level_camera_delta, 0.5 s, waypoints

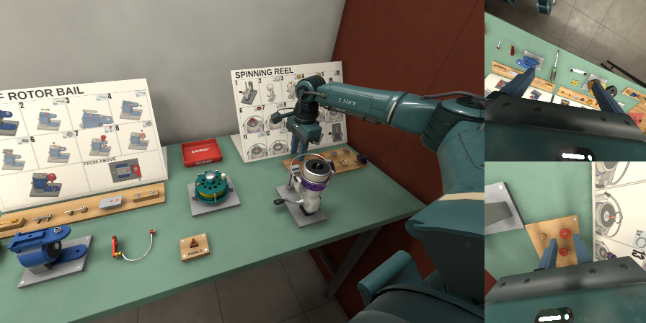R 178 393 540, 0 100 0, -34 0 94, 31. L -489 89 43, 0 100 0, -88 0 -48, 110. Base. Head -29 38. Camera 443, 0 62 79, 100 0 0

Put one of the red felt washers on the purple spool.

R495522498
